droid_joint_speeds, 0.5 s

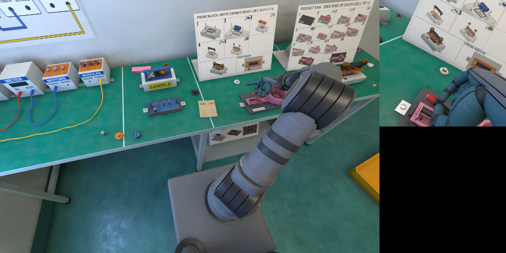R joints 57 30 6 92 46 55 -67, 437 -276 67, 1 36 -93, 100 -6 -1, 0, tips 15 29 91, 16 47 92, 5 37 55. Torso joints 444. Base. Camera 7 141 602, 52 -12 -84, -23 -97 0

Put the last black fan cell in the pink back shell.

[0.02, 0.07, 0.01, -0.02, 0.01, -0.02, -0.07, 0.99, 0.000, 0.000, 0.000, 0.000, 0.000, 0.000, 0.000, 0.000, 0.000, 0.000, 0.000, 0.000, 0.000]
